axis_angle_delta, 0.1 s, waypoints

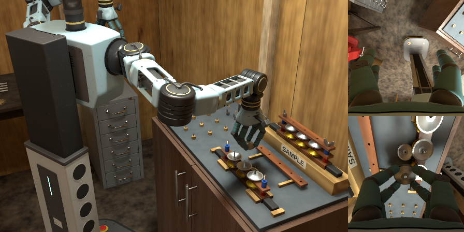R 242 -550 128, 1 1 -100, -90 43 -1, 22, tips 19 -20 131, 19 19 131, -19 17 132, -19 -20 130. L 362 172 332, 0 0 -100, 0 -100 0, 112, tips 19 66 131, 19 -66 131, -19 -66 131, -19 66 131. Base. Camera -776 -1010 831, 70 53 -48, 59 -81 -2

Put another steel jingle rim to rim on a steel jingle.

right position: -4.9 -1.8 -0.5; rotation: -0.17 0.36 -0.92 2.4; gripper: 0.7; thumb: -0.1 0.8 -0.3; index: 0.0 -1.0 -0.3; middle: 0.0 -1.2 -0.5; ring: 0.0 0.7 -0.2
left position: 0.0 0.0 0.0; rotation: -0.32 -0.94 -0.14 0.1
base: 0.0 0.0 0.0
